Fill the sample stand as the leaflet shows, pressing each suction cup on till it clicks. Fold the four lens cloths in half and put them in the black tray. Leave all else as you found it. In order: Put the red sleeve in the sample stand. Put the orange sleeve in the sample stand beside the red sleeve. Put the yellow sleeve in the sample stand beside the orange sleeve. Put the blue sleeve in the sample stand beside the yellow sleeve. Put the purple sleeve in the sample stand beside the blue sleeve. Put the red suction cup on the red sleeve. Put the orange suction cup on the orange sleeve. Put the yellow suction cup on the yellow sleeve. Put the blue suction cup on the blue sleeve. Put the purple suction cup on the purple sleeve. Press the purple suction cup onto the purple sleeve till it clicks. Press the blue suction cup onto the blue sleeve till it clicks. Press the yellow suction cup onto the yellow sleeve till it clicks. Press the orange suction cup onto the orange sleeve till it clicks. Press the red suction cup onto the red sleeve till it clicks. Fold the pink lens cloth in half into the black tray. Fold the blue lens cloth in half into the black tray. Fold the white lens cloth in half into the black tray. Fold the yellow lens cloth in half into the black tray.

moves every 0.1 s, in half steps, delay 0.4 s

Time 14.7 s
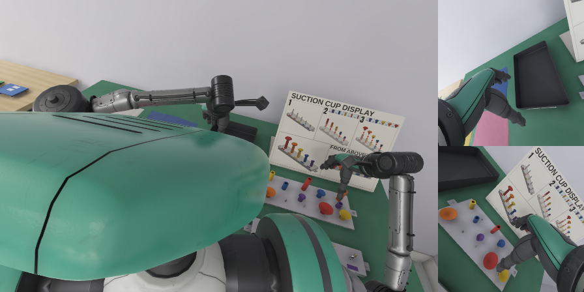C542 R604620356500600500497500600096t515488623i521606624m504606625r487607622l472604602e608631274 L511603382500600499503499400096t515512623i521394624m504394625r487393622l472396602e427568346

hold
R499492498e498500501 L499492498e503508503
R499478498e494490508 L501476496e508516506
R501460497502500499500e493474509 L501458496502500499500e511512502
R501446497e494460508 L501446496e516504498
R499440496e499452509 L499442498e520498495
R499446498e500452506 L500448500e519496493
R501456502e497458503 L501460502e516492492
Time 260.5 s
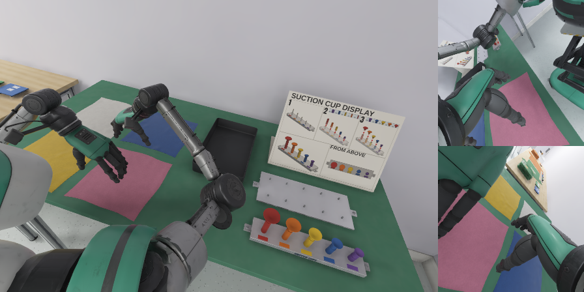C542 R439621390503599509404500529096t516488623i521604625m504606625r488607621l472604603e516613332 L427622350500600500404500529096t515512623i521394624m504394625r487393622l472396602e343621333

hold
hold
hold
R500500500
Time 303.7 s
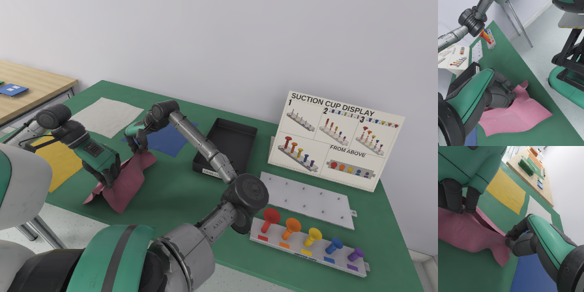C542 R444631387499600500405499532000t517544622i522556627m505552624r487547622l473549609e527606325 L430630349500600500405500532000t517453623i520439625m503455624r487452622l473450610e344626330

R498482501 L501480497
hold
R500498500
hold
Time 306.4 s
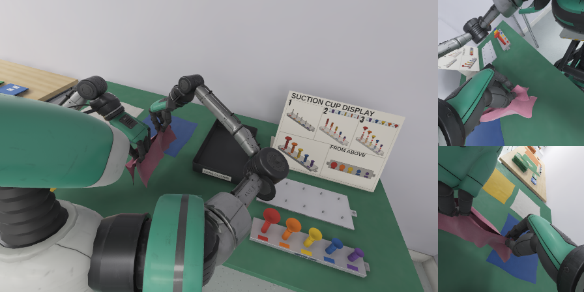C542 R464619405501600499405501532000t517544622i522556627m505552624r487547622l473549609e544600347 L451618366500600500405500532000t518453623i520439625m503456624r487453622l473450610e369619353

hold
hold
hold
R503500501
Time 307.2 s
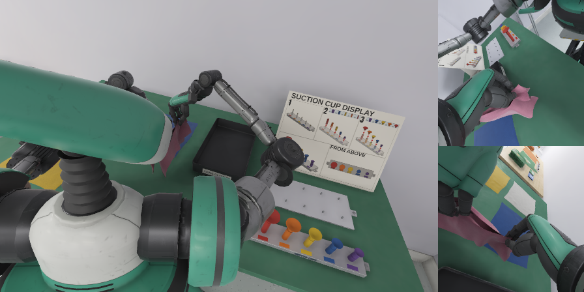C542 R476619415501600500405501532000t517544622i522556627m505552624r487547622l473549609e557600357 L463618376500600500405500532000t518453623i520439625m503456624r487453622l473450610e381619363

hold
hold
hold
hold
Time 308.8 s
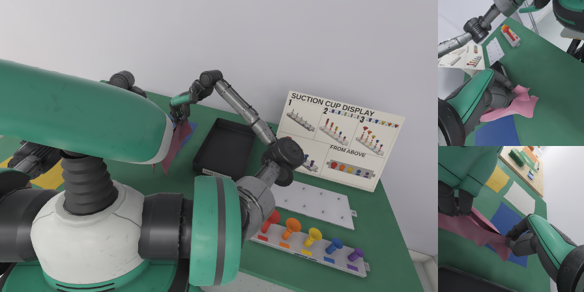C542 R477619417501600500405501532000t517544622i522556627m505552624r487547622l473549609e557600357 L464618378500600501405500532000t518453623i520439625m503456624r487453622l473450610e381619363

R535502570521500495500 L535506570515500495500e517470513
R536504566521500495500 L537508568515500495500e513466512
R537512551517500494500 L536514553513498495500
R538520531511500496500 L539520533509498497500
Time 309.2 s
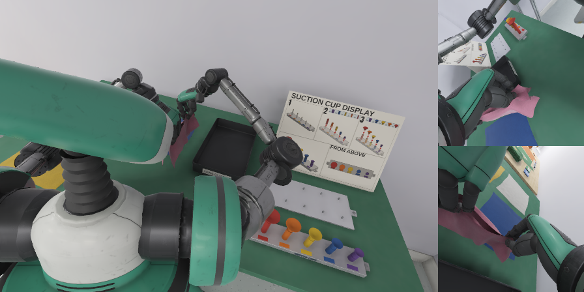C542 R483619429504599512405500532000t517544622i522556627m505552624r487547622l473549609e556600358 L470619390503600508405500532000t518453623i520439625m503456624r487453622l473450610e386617365

R542528511 L542528511506500498500
R543532495 L543534495504500499500
R542534487e532508472 L544538487
R544534487502500499500 L543534485
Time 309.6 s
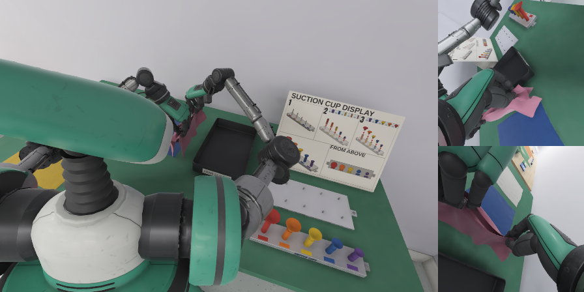C542 R491621441508597524405500532000t517544622i522556627m505552624r487547622l473549609e554600359 L478622402505598517405500532000t518453623i520439625m503456624r487453622l473450610e390612367

R546526486 L545526484
R546516486 L547516483
R548506485 L547508483
R550504485 L549502483
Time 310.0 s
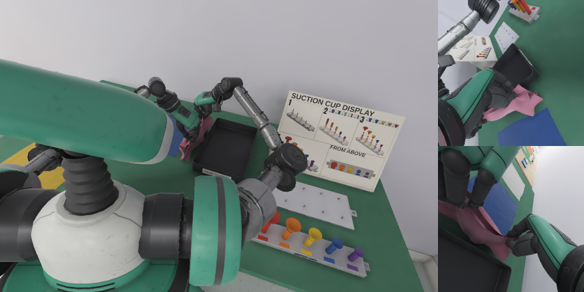C542 R500628441508596526405499532000t517544622i522556627m505552624r487547622l473549609e559603355 L487629402506598519405499532000t518453623i520439625m503456624r487453622l473450610e396614367

R550500485 L550500485
R550502485 L550500485e530480502
R550502485 L550502485e525468504
R550500485 L550500485e525464504
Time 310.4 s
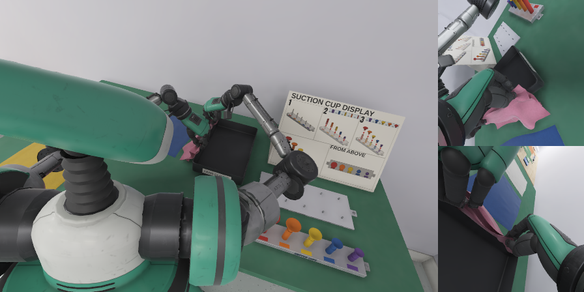C542 R510631438508596526405499532000t517544622i522556627m505552624r487547622l473549609e565604349 L497632399506598519405499532000t518453623i520439625m503456624r487453622l473450610e402615367

R548504485 L547502483e527468503
R544508487 L545504484e524470502
R538512489 L540510488e522474501
R533514491 L533516491e517476500
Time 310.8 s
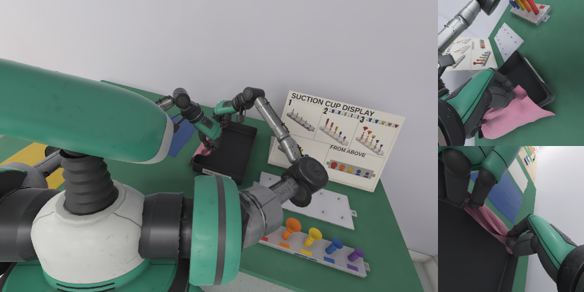C542 R520632434508596526405499532000t517544622i522556627m505552624r487547622l473549609e570603343 L507633396506598519405499532000t518453623i520439625m503456624r487453622l473450610e409611368

R529518492 L528518490e513480500
R525522493 L525520491e511482500
R521526493 L521524495e511484500
R517526494 L518526496e508486499
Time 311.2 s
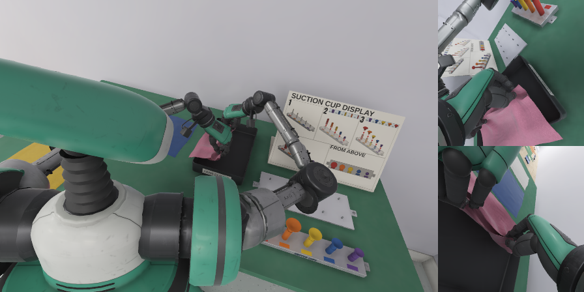C542 R529634432508596526405499532000t517544622i522556627m505552624r487547622l473549609e573603337 L516634393506598519405499532000t518453623i520439625m503456624r487453622l473450610e414605368

R516524497 L516524497e510484499
R515524495 L513524495e508486499
R511518496 L511518494e506488500
R508512497 L507512495e504492499
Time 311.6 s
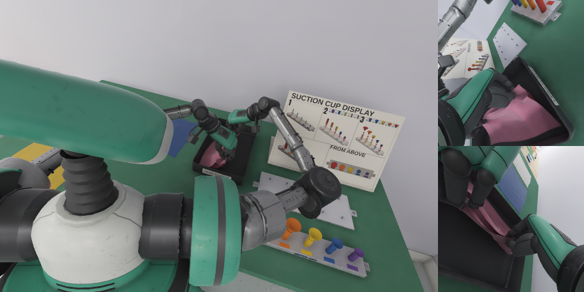C542 R534638430508596526405499532000t517544622i522556627m505552624r487547622l473549609e575604334 L521639391506598519405499532000t518453623i520439625m503456624r487453622l473450610e417601368

hold
L500500500
R499502498
hold
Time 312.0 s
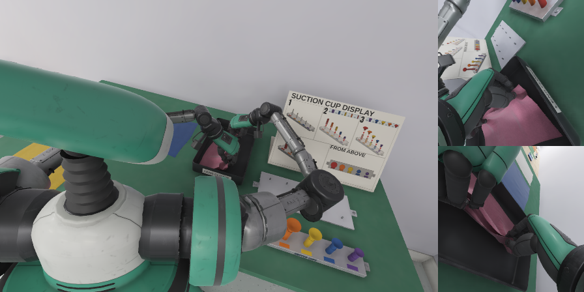C542 R537643429508596526405499532000t517544622i522556627m505552624r487547622l473549609e576604332 L524644390506598519405500532000t518453623i520439625m503456624r487453622l473450610e419598368

R500500500
hold
hold
hold
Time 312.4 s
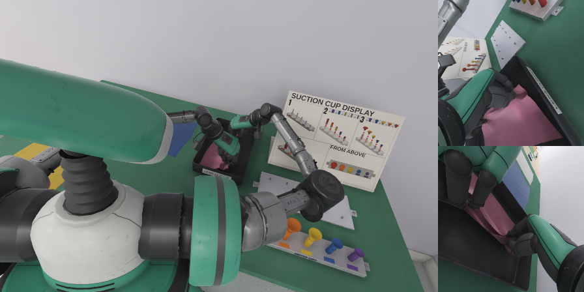C542 R537644429508596526405499532000t517544622i522556627m505552624r487547622l473549609e576604332 L524644390506598518405500532000t518453623i520439625m503456624r487453622l473450610e419598367

R503500501498500501500 L503500501
R508502504 L508502504
R515504507 L515506505502500499500
R522504507500498500500 L519506506
R520504508 L518506504
R513502506 L512504504
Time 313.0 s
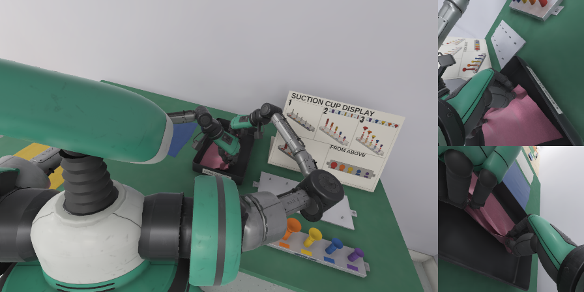C542 R537644429508596525405499532000t517544622i522556627m505552624r487547622l473549609e576604332 L524644391506598519405500532000t518453623i520439625m503456624r487453622l473450610e420598367

L507502502
hold
hold
R500500500
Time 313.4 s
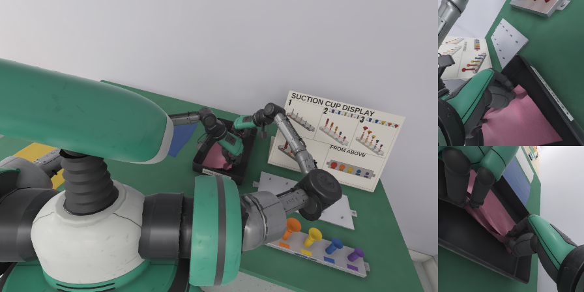C542 R541645431508597525405499531000t517544622i522556627m505552624r487547622l473549609e575605333 L528646392506598519405500532000t518453623i520439625m503456624r487453622l473450610e424599366

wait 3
R500500500
hold
hold
Rt503529484i496472488m500494497r500502500l499502500 Lt502470482i500520492m502505496r500498500l499498500
Rt500511495i498492497m499504499r499511501l498508501 Lt500491494i500508496m501494499r500492500l498490501
Rt498487502i499508499m499514501r500521501l498521501 Lt497516501i500495499m500481501r499482500l498482501
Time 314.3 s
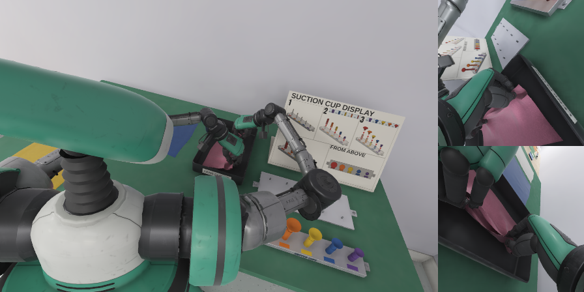C542 R541645431508597525405499531000t517544622i522556627m505552624r487547622l473549609e575605333 L529646392506598519405500532000t518453623i520439625m503456624r487453622l473450610e425599366

Rt498479502i499513499m500517501r500521500l500521500 Lt496525502i499490500m499477501r500480501l501483500
Rt498477502i499518498m500516501l501513499 Lt496528503i499488501m500481501r501488499l501488499
Rt499488501i500511499m500507501l502506499 L500498500t499515501i500493501m500489500r501492499l501493499
Rt500497500i500503499m500502500 Lt500504500i500499500m500496500l500495499
Lt500499500
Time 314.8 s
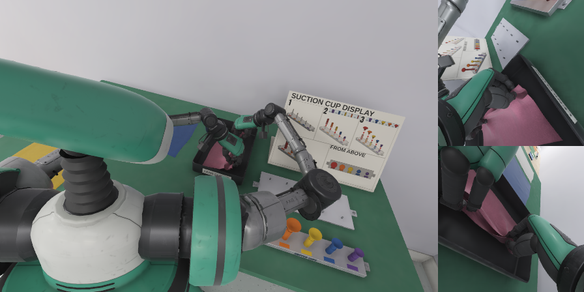C542 R541645431508597525405499531000t516542622i521557627m504557624r487558622l471559610e575605333 L529646392506598519405500532000t518454621i521439624m504449624r487444622l471440611e425599366

hold
R502498499
R504498499 L502498499
L504498499
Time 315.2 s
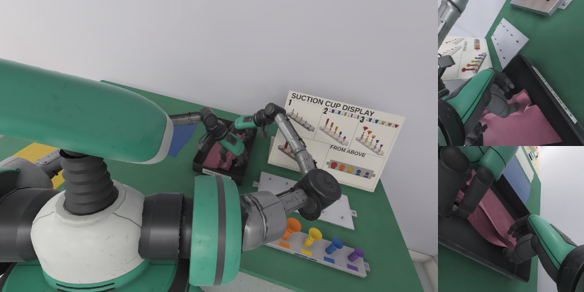C542 R541645431508596525405499531035t515521625i521572625m504572625r487571622l472573609e575605333 L529646392506598519405500532036t515479624i521428625m504429625r488429621l472427609e425599366

hold
R502500499 L501498497500498500500
R504498499 L501498497
R503498497 L504498499
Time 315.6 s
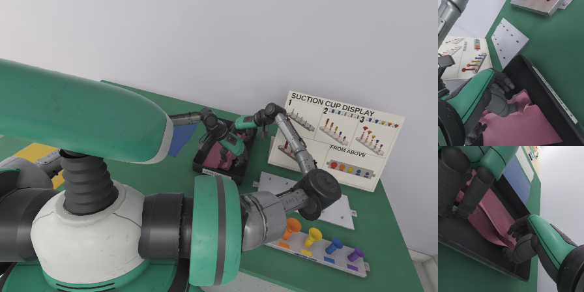C542 R542645431508596525405499531034t515522624i521571625m504571625r487571622l473573609e575605333 L529646392506598519405500532034t515478624i521429625m504429625r488428621l472426609e425599366

R503498497
hold
R502498499500502500500 L502500499
hold
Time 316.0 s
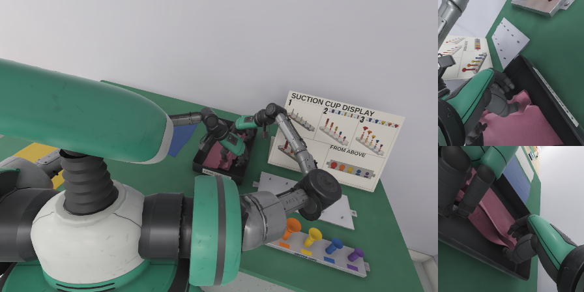C542 R542645431508597525405499531034t515522624i521571625m504571625r487571622l473573609e575605333 L529645392506598519405500531034t515478624i521429625m504429625r488428621l472426609e425598365

hold
hold
hold
R500496500t500497500i500503500m500503500r500503500l500503500 L497494499t500503500i500497500m500497500r500497500l500497500
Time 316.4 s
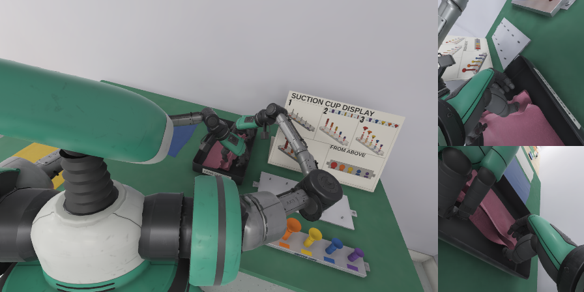C542 R543645431508596525405499532034t515522624i521571625m504571625r487571622l473574609e576605332 L530645392506598519405500531034t515478624i521429625m504429625r488428621l472426609e426598365

R500490500 L497488499
R499480498 L497480499
R497474499502500499500 L499474498
R497470499 L498470501501502502500
R496468499 L496466501e500470500
R490466501500498500500 L492464501e492462503
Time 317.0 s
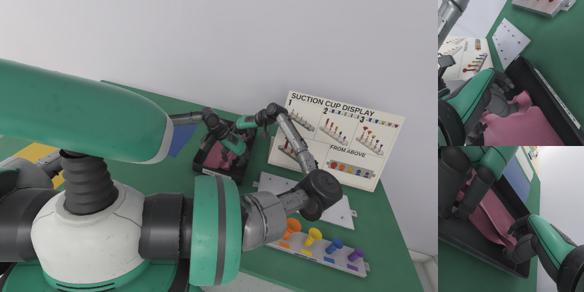C542 R543644431508597525405499532038t515520624i521573625m504573625r487574622l473576609e576605332 L530644392506598519405500531038t515480624i521427625m504426625r488426621l472423609e426598365

R484462503 L486462503e489468504
R480460505 L482460504e484478503
R479456505 L479458505e482478504
R477460506 L477458506e480472505
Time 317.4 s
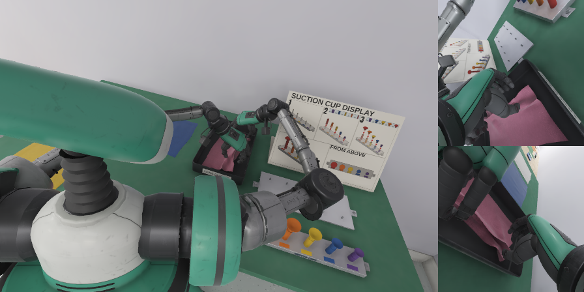C542 R542638431508596526405499532040t515519624i521574625m504574625r487574622l473576609e576603333 L529639392505598519405499532040t515481624i521426625m504426625r488425621l472423609e426594365

R479462505 L479460505e482464502
R482472504 L483470506e485474501
R491478503 L489478504e489486500
R496490501 L494490500498500501500e498498501
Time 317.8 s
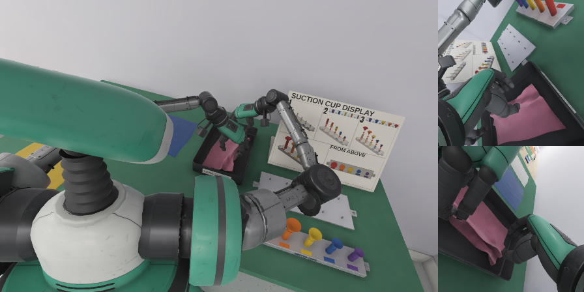C542 R539630432508596526405499531040t515519624i521574625m504574625r487574622l473576609e574602336 L526631393505598520405499532040t515481624i521426625m504426625r488425621l472423609e423589366

R498496501 Le500500500
hold
hold
L500500500
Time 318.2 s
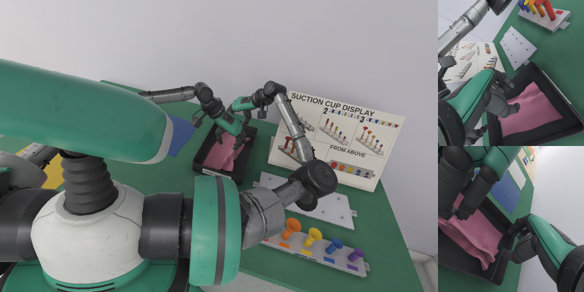C542 R535624433508596526405499531040t515519624i521574625m504574625r487574622l473576609e573601338 L522624394505598520405499532040t515481624i521426625m504426625r488425621l472423609e420583367

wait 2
R503506497498502501500t500506500i500496500m500495500r500494500l500496500 L502504499497500499500t500503500i500497500m500497500r500497500l500497500
R506512494494504502500 L506512498494500500500
R509522490489504504500t500505500i500496500m500495500r500494500l500496500 L512522498490502501500
R515530488486506507500t500504500i500496500m500496500l500496500 L516530498486502503500
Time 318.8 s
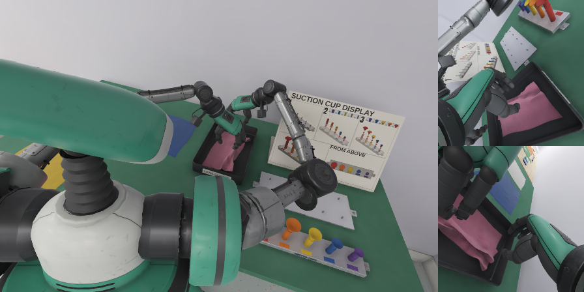C542 R535624433508596526405499531040t515519624i521574625m504574625r487574622l473576609e573601339 L522624394505598519405499532040t515481624i521426625m504426625r488425621l472423609e420584367

R519536487484508508500t500500499i500501500m500501500 L519538500484502503500
R518538485484508508500t501508498i500497499m500498499 L519540500484502503500
R515538488485506505500t500501500i500498500m500499500 L514538497488502502500
R511536490489504504500t500504500 L510534499492502503500
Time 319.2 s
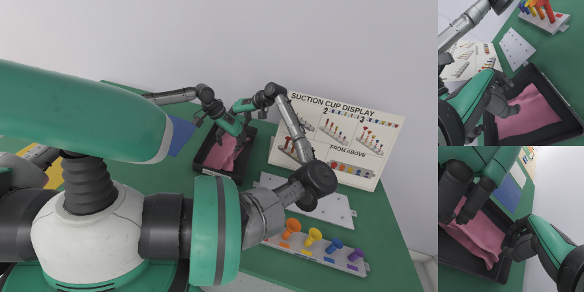C542 R536627431506598520406499533029t515525624i521570625m504569625r487568622l473572609e573601338 L524627394505599514405500533046t515483624i521423625m504423625r488423621l472420609e422586366

R507532495t501513496i500493498m500496499 L506530498
R503528497t500498500i500499500m500499500e504500494 L504528499
R502522499t499494502i500501501 L502520499
R500514500m500502501 L500514500
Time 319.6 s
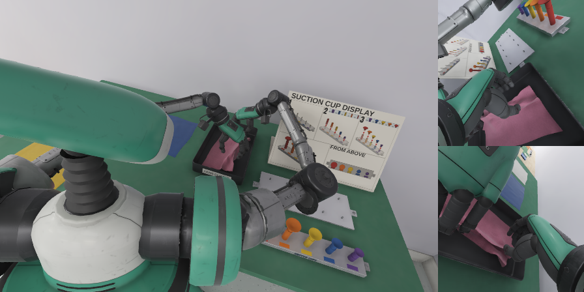C542 R540635428502600509408498538023t516529624i521567625m504567625r487567622l472569609e573603337 L527635393503600503406501534046t515484624i521423625m504423625r488423621l472420609e430591364

hold
hold
hold
hold
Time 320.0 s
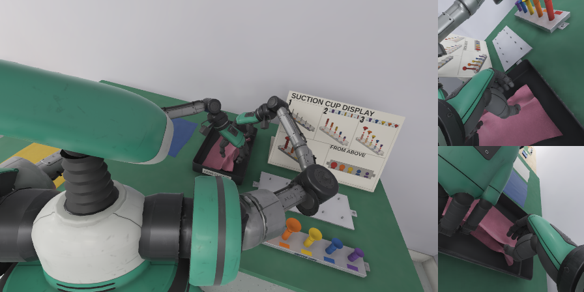C542 R541641428502600508408498539022t515529624i521566625m504566625r487567622l472569609e574604336 L528641393502600503406501534046t515484624i521423625m504423625r488423621l472420609e432595363

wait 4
L500500500
Le499494498
hold
hold
Lt500499500i500501500m500502500r500501500l500502500
R500504500 L498504501t501495500i500502500m500501500
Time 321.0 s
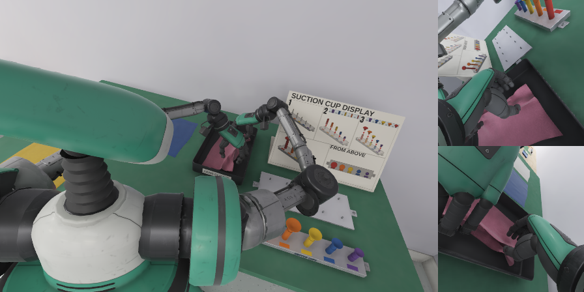C542 R540641428502600508408498539024t515527625i521566625m504566625r487567622l472569609e574604336 L528641393502600503406501534046t515484624i521423625m504423625r488423621l472420609e432595363

R500506500 L498506501t500499500i500501500
R499508498 L497510499
R499510498 L497510499
R499512498 L496510499
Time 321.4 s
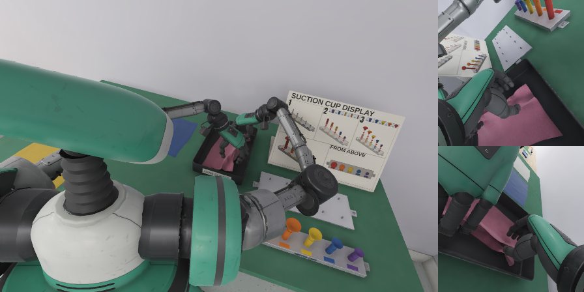C542 R540641428502600508408498539024t515527625i521566625m504566625r487567622l472569609e574604336 L528641393502600503406501534044t515483624i521423625m504424625r488423621l472421609e432594363

R500510500 L496510501
R500510500 L498510501
R500508500 L498508501
hold
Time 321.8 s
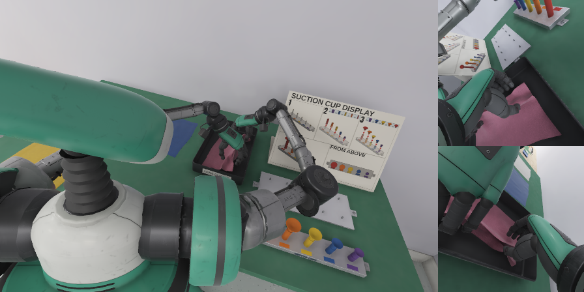C542 R540643428502600508408498539024t515527625i521566625m504566625r487567622l472569609e574604336 L527643393502600503406501534043t515482624i521424625m504424625r488423621l472422609e432595363

hold
hold
hold
hold
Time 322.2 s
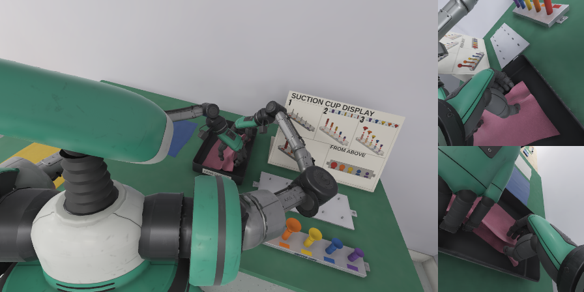C542 R541645428502600508408498539024t515527625i521566625m504566625r487567622l472569609e574605336 L527645393502600503406501534043t515482624i521424625m504424625r488423621l472422609e431596363

R499498498
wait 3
R500502500 L499502498
R500504500 L499504498
R500506500 L500506500
R500506500 L501506502
R498506501 L500506500
R498506501 L500506500
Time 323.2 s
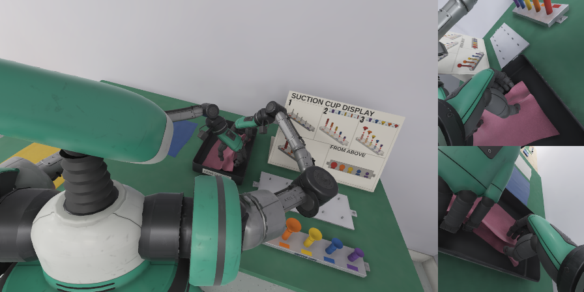C542 R540646428502600508408498539024t515527625i521566625m504566625r487567622l472569609e574605335 L527646393502600503406501534043t515482624i521424625m504424625r488423621l472422609e431597363

R500506500 L500506500
R500506500 L500506500
R500508500 L500506500
L500508500l501502500
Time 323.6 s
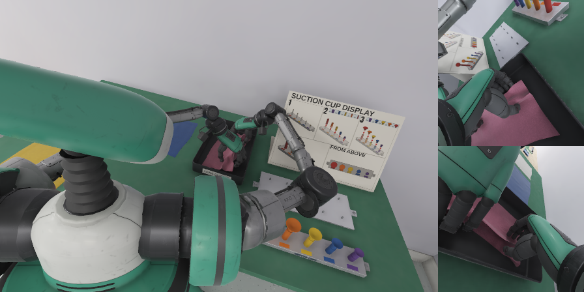C542 R540647428502600508408498539024t515527625i521566625m504566625r487567622l472569609e574605335 L527647393502600503406501534043t515482624i521424625m504424625r488423621l472422609e431597363

Rt501500499 Lt501495500i500505500m500504500r500505500l501506500
Ll500506500
Lm500504500r500505500l500505500
Lt501496500i500505500m500504500r500504500l500505500
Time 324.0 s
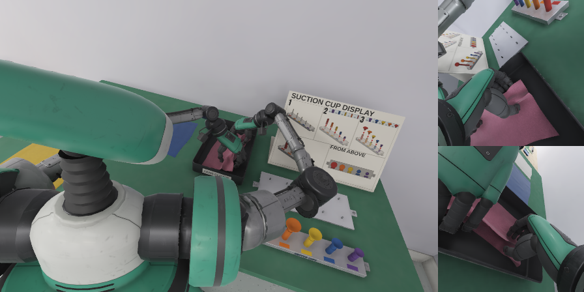C542 R540647428502600509408498539024t515527625i521566625m504566625r487567622l472569609e574606336 L527648393502600503406501534043t514482624i521424625m504424625r488423621l472422609e431598363

R502508499i500501500 Lt501496500m500504500r500504500l500505500
Rt501502500i500499500m500499500r500495500l500494500 Lt501495500i500505500m500504500r500504500l500505500
Rt501507499i500496499m500498499r500494500 Lt501495500i500505500m500504500r500504500l500505500
Rt501510498i500494499m500497499l500495500 Lt501495500i500505500m500504500r500504500l500505500
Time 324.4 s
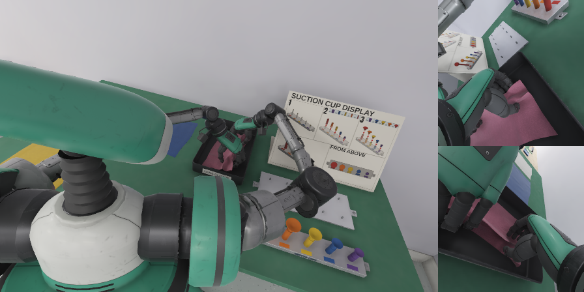C542 R540647428502600509408498539024t515527624i521566625m504566625r487567622l472569609e574606336 L527648393502600503406501534036t514480624i521429625m504428625r488429621l472429609e431598363

Rr500497500 Lt501495500i500505500m500504500r500504500l500505500
R500508500t500503500i500498500l500498500 Lt501494500i500505500m500504500r500504500l500505500
Rt500498501r500498500l500498500 Lt501494500i500505500m500504500r500504500l500505500
R503508501l500498500 Lt501494500i500505500m500504501r500504500l500505500
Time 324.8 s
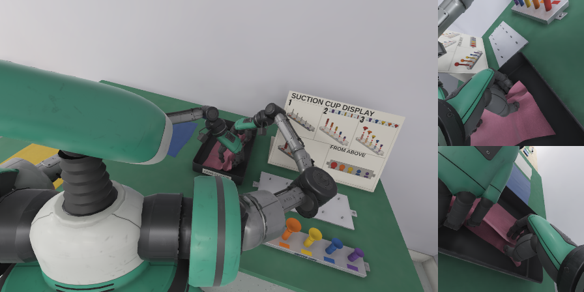C542 R540647428502600509408498539019t515531623i521563625m504565625r487562622l472564609e574606335 L527648393502600503406501534028t514477624i521435625m504434625r488434621l472436609e431598363

Rt500496501i500501501m500499501r500498500l500498500 Lt501493500i500506500m500504501r500504500l500505500
R502510499 Lt501493500i500506500m500505500r500504500l500505500
R502510499t499496501 Lt501493500i500506500m500506500r500505500l500505500
Rr500499500l500499500 Lt501492499i500507499m500506499r500505500l500505500
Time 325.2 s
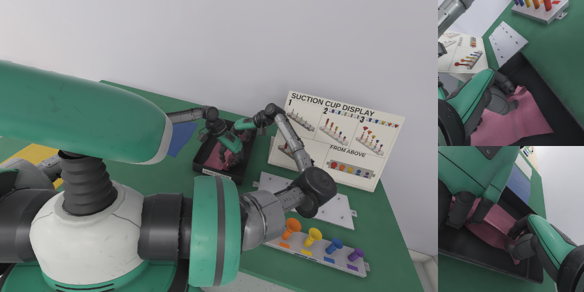C542 R540648428501600509408498539011t516535623i521560624m504563624r487560622l472562609e574606335 L527648393502600503406501534018t514473625i521440626m504439625r488439621l472442609e431598363

L503506501i500507498m500507499r500505500
Lt501497499i500506498m500506499r500505500
Lm500506500r500505500
L500508500t501495499i499500500m500501499r500505500
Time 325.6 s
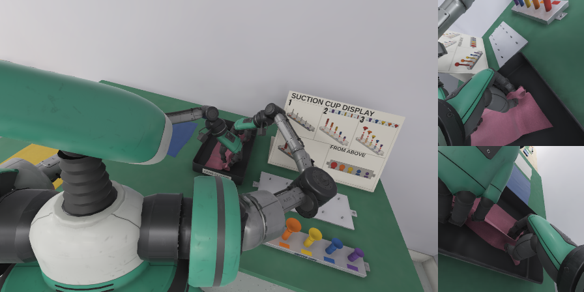C542 R540647428501600509408498539013t515533623i521560625m504563625r487558622l472560609e574606335 L527648393502600503406501534008t514469625i521446626m504444626r488445622l472448609e431598363

R503508501t500497501 Lt502478493i498508497m501504497r500503500
Lt505464484i498516492m501508495
R503510501 L501506502t507457476i498522488m501512493
Rr500499500
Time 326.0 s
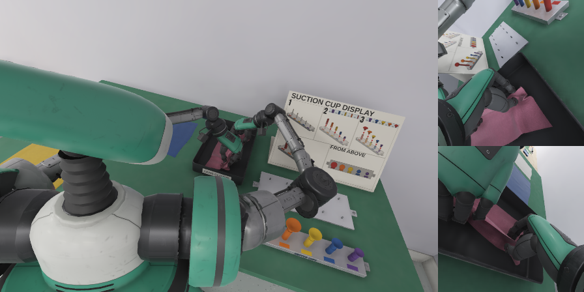C542 R540647428501600509408498539013t515533623i521560625m504563625r487557622l472559609e574606335 L527648393502600503406501534002t514468625i522451625m504449626r488451622l472451609e431598363

Li498523488
R502510499
L501508502t506459477m504512494
Li497524488
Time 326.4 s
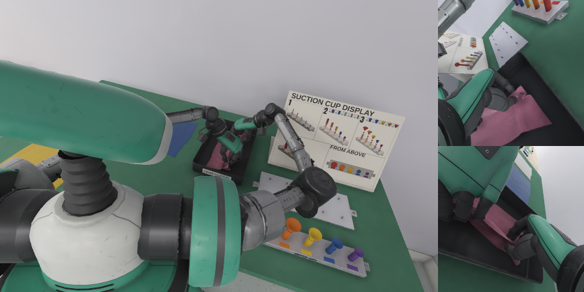C542 R540647428501600509408498539013t515533623i521560625m504563625r487557622l472559609e574606336 L527648393502600503406501534000t514463624i521449625m502449625r488453622l472451609e431598363

Rt501508498i500496499m500497499
R503508501499500503500t502521492i500489496m500493497 L500508500497500499500
R503510501t504533484i499482493m500490496l500499500
R503508501501498502500t504529484i499483492m500491496r500499500l500498500 L498506501499500498500t505458477
Ri499483493 L498506501499500498500
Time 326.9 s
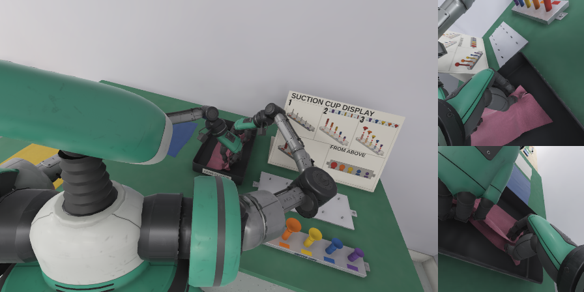C542 R540647428502600509408498539013t515533623i521560625m504563625r487557622l472559609e574606336 L527648393502600503406501534000t516463624i521449626m507448625r488453622l472451609e431598363

R502508499501500502500t504527485i499482492m501491497r500498500l500498500
Rt504527485i499481492 L500508500497500499500
Rt504528485i499480492m501491497r500498500l501498500
R503510501499500503500m500491496r500498500 L498508501497500499500
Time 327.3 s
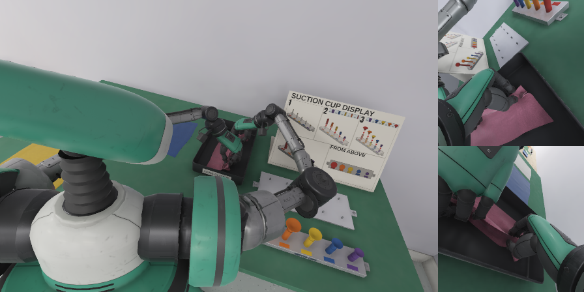C542 R540648428500600509408497539000t516543620i521557624m504558623r487556622l472558609e574606335 L527648393504600503406502534000t516463624i522449626m508449625r488453622l472451609e431598363

Rt504525486m500490496r500497500l500497500
Rt504526485i491484493m500489496 L501508502499500498500
Rr500498500l500498500
R503510501i491483492r500498500l500498500
